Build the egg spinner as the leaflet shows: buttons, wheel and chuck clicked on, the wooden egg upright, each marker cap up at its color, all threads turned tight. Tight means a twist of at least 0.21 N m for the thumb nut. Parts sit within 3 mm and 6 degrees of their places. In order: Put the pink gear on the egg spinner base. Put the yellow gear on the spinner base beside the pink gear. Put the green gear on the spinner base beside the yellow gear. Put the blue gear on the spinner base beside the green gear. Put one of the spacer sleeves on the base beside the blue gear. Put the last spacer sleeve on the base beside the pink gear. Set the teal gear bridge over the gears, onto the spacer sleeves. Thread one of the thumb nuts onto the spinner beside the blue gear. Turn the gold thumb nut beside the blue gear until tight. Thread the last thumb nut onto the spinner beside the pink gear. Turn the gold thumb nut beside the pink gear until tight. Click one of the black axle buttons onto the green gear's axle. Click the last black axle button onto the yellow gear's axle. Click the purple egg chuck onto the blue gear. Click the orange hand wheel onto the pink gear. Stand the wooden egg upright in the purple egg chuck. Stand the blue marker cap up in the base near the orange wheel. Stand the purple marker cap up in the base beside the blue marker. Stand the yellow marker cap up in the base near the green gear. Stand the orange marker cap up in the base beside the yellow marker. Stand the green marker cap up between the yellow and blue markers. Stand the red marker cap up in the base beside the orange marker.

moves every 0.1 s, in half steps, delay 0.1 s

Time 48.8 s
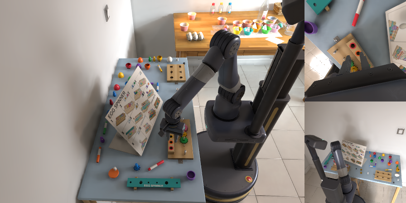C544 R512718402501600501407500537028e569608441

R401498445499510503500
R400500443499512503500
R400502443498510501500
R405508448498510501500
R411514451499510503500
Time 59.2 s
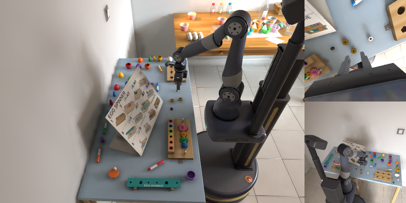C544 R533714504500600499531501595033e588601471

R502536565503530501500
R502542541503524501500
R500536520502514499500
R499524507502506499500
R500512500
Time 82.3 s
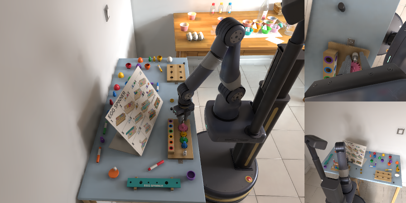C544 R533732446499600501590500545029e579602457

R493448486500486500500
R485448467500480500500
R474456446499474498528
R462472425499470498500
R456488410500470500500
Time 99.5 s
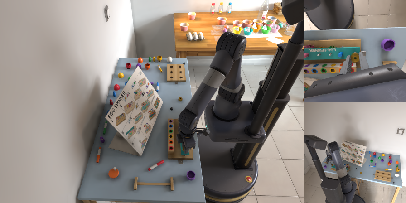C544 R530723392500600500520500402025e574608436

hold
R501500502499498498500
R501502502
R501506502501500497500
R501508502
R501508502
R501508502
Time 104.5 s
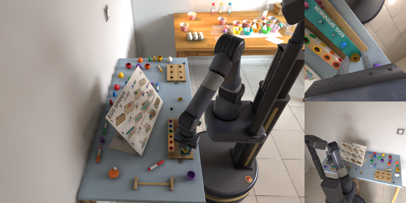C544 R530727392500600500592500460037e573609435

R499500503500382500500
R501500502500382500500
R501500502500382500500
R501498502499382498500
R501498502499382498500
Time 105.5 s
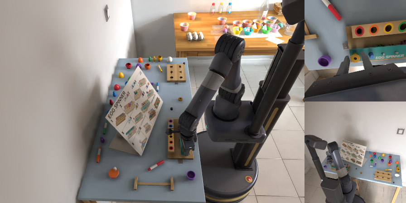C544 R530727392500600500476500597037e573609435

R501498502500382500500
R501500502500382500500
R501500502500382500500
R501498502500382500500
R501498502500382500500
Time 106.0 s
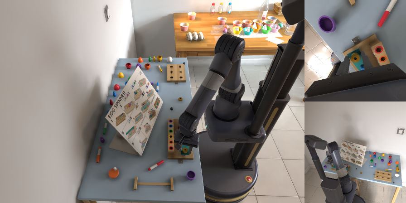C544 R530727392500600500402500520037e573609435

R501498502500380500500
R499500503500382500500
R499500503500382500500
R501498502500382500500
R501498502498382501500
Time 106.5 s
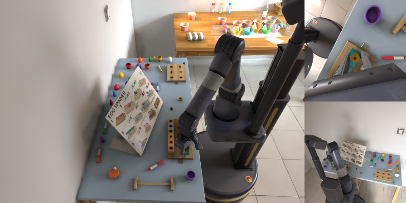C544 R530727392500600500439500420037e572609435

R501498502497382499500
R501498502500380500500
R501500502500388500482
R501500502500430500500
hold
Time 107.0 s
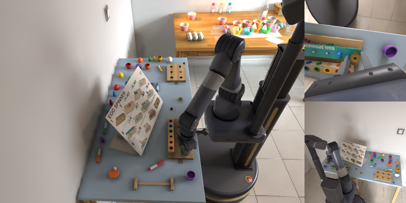C544 R530727392500600500544500410032e573609435

hold
hold
R501498502500500500492
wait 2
R501498502500550500500
R501498502500600500500
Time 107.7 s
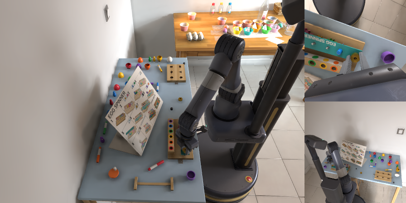C544 R530727392500600500549500413026e572609435

R501498502500618500500
R501498502500618500500
R500498500500618500500
R500498500500618500500
R500498500500618500500
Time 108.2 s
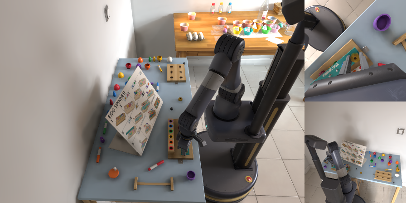C544 R530727392500600500444500417026e572609435

R500498500500618500500
R500498500500618500500
R500498500500618500500
R500498500500618500500
R501498502500618500504
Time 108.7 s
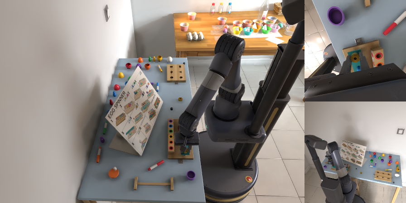C544 R530727392500600500401500514025e573609435

R501498502500618500500
R501498502500620500500
R501498502500620500500
R501498502500616500500
R501498502500618500500
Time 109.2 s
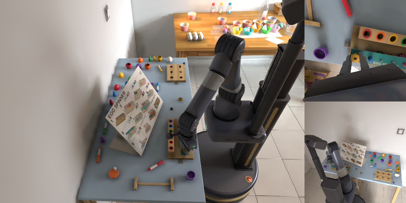C544 R530727392499600500470500595025e573609435

R500498500500618500500
R500498500500618500500
R500498500500618500500
R500498500500618500500
R500498500500618500500
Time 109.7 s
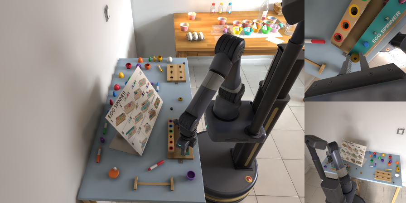C544 R530727392499600500573500569025e573609435

R500498500500618500500
R500498500500620500500
R500498500500620500500
R500498500500610500512
R500498500500568500500
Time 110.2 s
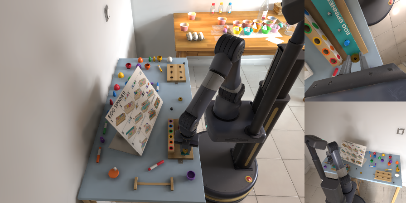C544 R530727392499600500594501465026e572609435

hold
hold
R502500504500500500500
hold
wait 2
R501498502500450500500
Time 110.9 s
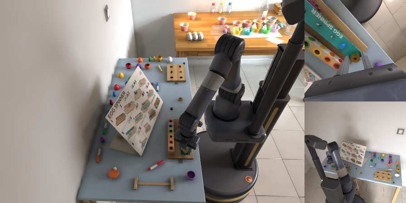C544 R530727392500600500585501447037e572609434

R500498500500400500500
R500498500499384498500
R501500502499382498500
R500500504498382501500
R500498504498380501500
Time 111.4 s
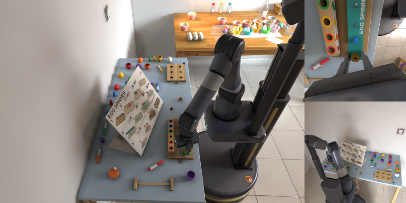C544 R530727392500600500593500536037e572609434

R501498502500380500500
R500498500500382500500
R501500502500382500500
R501500502500382500500
R501498502500382500500
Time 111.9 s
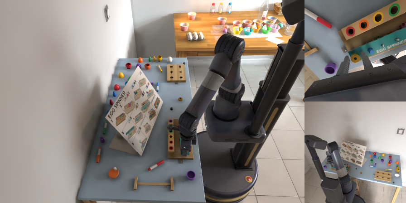C544 R530727392499600500508500600037e572609435

R501498502500382500500
R501498502500382500500
R501500502500380500500
R501500502500380500500
R501498502500382500500
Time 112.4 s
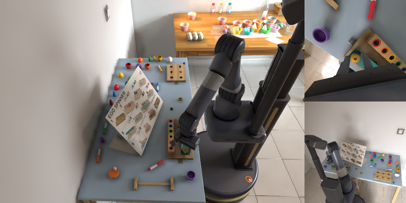C544 R530727392499600500413499550037e572609435

R501498502500382500500
R501498502500384500500
R501500502500382500500
R501498502500382500500
R499498503500382500500
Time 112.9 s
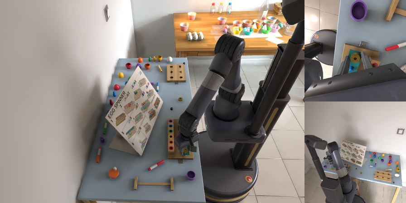C544 R530727392499600500417500444037e572609435

R499498503500382500500
R501500502500382500500
R501500502500380500500
R501498502499382498500
R501498502499390498482
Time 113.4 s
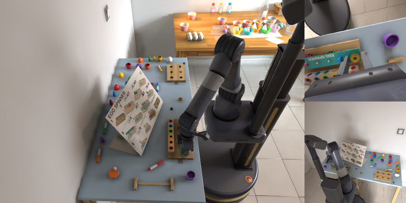C544 R530727392500600500515500401037e572609434

R501500502498432501500
hold
R501498502
R501498502500500500500
hold
R501498502500500500492
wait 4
R501498502500550500500
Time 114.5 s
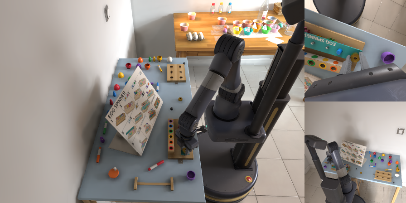C544 R530727392500600500554500416026e572609435

R501498502500600500500
R501498502500616500500
R501498502500618500500
R501498502500618500500
R501498502500618500500
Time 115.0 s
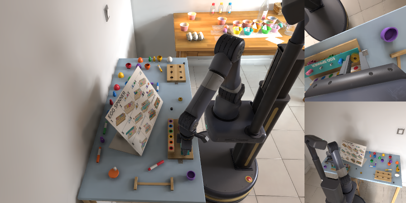C544 R530727392500600500476500403026e572609435

R500498500500620500500
R500498500500620500500
R500498500500618500500
R500498500500618500504
R500498500500618500500
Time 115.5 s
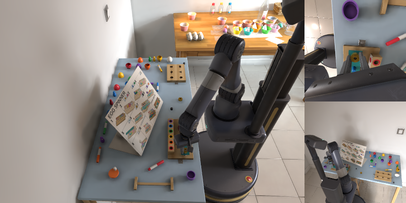C544 R530728392500600500402500480025e572609435

R500498500500618500500
R500498500500620500500
R500498500500618500500
R498498501500618500500
R498498501500618500500
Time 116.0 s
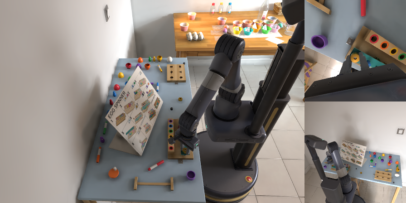C544 R530728392499600500440500580025e572609435

R498498501500618500500
R498498501500618500500
R498498501500620500500
R498498501500620500500
R498498501500620500500
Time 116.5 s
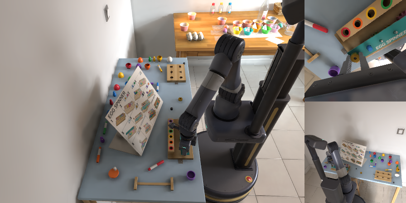C544 R530728392500600500545500589025e572609434

R498498501500618500500
R499498503500618500500
R499498503500620500500
R499498503500618500500
R499498503500610500512
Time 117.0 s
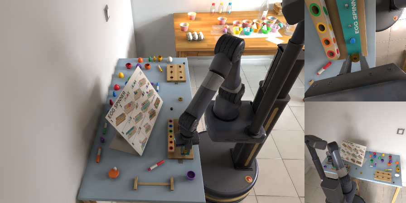C544 R530728392500600500600500497025e572609434

R501498502500570500500
hold
R501500502
R501500502500500500500
hold
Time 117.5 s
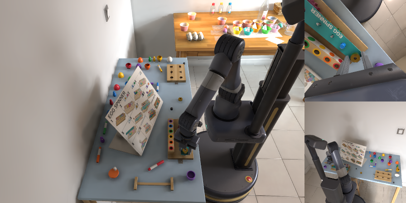C544 R530728392499600500585500447037e572609434

hold
R501498502500450500500
R501498502500400500500
R501498502500382500500
R501500502500382500500
R499500503500382500500
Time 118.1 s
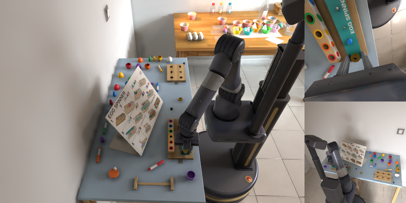C544 R530728392499600500600501503037e572609434

R499498503500380500500
R501498502500382500500
R501498502499382498500
R501500502499382498500
R501500502500382500500
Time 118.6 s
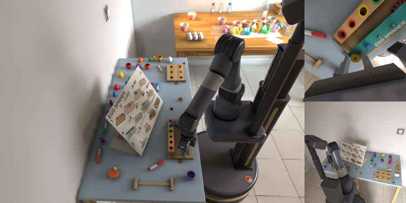C544 R530728392500600500540500592037e572609434

R501500502500382500500
R501498502500382500500
R501498502500382500500
R501498502500382500500
R501500502500384500500
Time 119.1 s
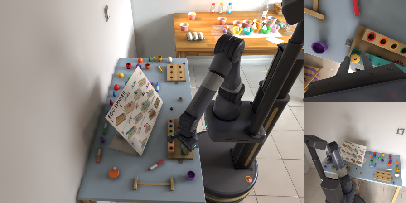C544 R530728392500600500435500576037e572609434

R501500502500382500500
R501498502499382498500
R501498502499380498500
R501498502498382501500
R501500502498382501500
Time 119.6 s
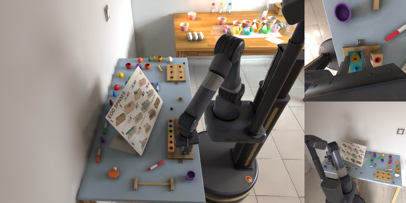C544 R530728392500600500403500474037e572609434

R501498502500382500500
R499498503500382500500
R501498502500382500500
R501500502498382501500
R501500502498382501500
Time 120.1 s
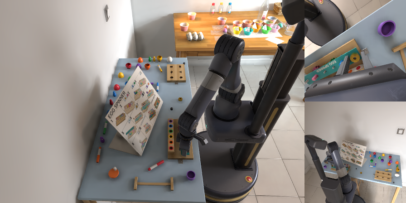C544 R530728392500600500481500402037e572609434

R501498502500392500482
R501498502500432500500
R501500502500476500500
hold
hold
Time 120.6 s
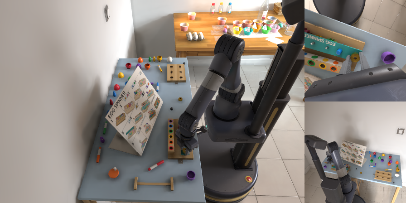C544 R530728392500600500554500416026e572609434

R501500502500500500492
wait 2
R501500502500550500500
R501500502500600500500
R501500502500618500500
R501500502500618500500
